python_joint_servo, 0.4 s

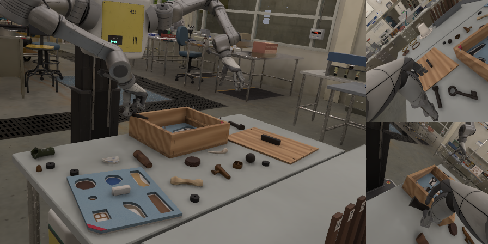R joints 73 65 -96 130 97 -33 -38, 432 -134 147, -3 1 -100, -25 97 1, 6, tips 17 36 121, 22 67 122, 7 48 68, -11 47 60. L joints 70 120 -104 126 -119 20 -138, 378 483 214, 0 0 -100, -100 0 0, 104, tips 9 10 133, 25 -112 135, 6 -113 135, -11 -113 131. Torso joints 796. Base. Camera 1472 -844 529, -69 66 -30, 66 74 10
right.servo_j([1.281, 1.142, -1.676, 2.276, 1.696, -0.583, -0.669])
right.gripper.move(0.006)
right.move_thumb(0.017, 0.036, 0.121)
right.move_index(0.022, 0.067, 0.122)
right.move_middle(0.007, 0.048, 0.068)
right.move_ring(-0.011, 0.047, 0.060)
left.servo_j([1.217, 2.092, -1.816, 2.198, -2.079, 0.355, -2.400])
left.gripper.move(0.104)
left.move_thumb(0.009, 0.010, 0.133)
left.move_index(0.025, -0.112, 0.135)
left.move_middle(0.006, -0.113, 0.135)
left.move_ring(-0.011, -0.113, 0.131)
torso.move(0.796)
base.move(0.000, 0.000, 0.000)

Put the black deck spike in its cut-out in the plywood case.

right.servo_j([1.173, 1.123, -1.654, 2.332, 1.150, -0.526, -0.021])
right.gripper.move(0.000)
right.move_thumb(0.023, 0.059, 0.111)
right.move_index(0.022, 0.046, 0.111)
right.move_ring(-0.011, 0.046, 0.060)
left.servo_j([1.217, 2.092, -1.817, 2.198, -2.080, 0.355, -2.400])
